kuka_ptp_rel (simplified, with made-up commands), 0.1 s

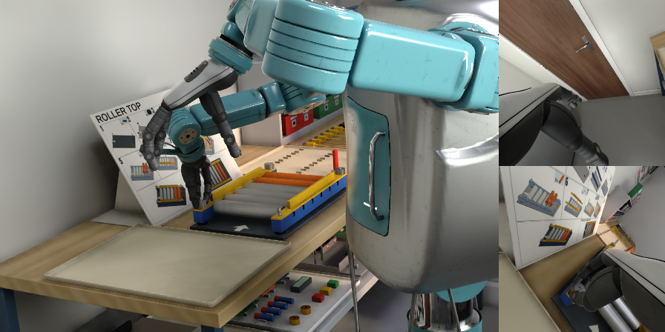R joints 16 64 -22 97 36 -109 130, 345 -557 68, 1 0 -100, -45 -89 0, 14, tips 16 32 124, 22 59 125, 4 64 125. L joints 111 33 -86 128 72 -95 94, 413 88 336, 0 0 -100, -100 0 0, 96, tips 15 12 123, 21 -106 124, 4 -106 125. Torso joints 359. Base. Camera 537 1235 623, -17 -95 -26, -98 19 -8

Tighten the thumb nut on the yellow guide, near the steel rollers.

R: PTP_REL {A1 0.04, A2 -0.03, A3 -0.02, A4 -0.09, A5 -0.02, A6 0.03, A7 -0.06}
R: GRIP(10.8)
R: SET_thumb({thumb_x -6.9, thumb_y -10.1, thumb_z 2.1})
R: SET_index({index_x 1.5, index_y 5.7, index_z 1.9})
R: SET_middle({middle_x 0.8, middle_y 4.0, middle_z 1.1})
L: PTP_REL {A1 -0.01, A2 -0.06, A3 -0.01, A4 -0.07, A5 -0.01, A6 0.00, A7 -0.02}
